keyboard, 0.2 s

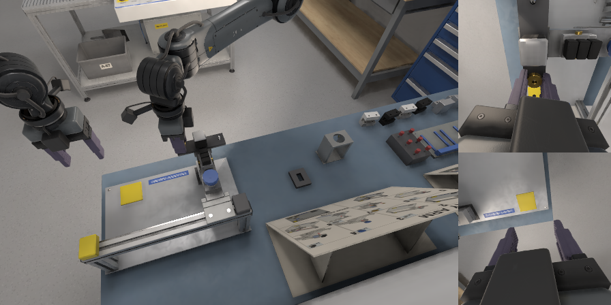R -343 455 316, 0 100 -1, -96 0 -28, 63. L -136 506 385, 0 100 1, 8 1 -100, 25. Base. Camera 1500, -1 82 57, 100 2 0

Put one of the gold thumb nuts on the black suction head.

L> d1 w1 e23 x8
